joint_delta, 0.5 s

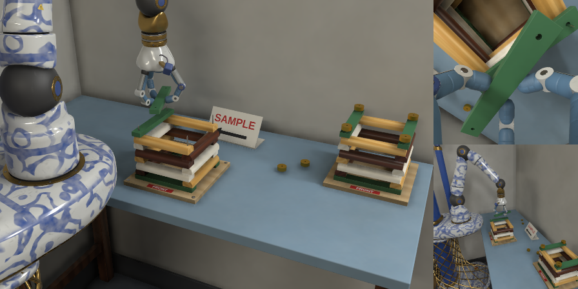R joints -33 12 -35 128 11 43 -132, 400 7 980, 0 1 -100, -54 84 0, 29, tips 0 -25 133, 19 11 131, -17 11 132. Torso joints 563. Base. Camera -430 -826 1463, 70 55 -46, 61 -79 0

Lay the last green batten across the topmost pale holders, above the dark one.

R582491401527513497494485t500504498i500497499m501496498 B500500500
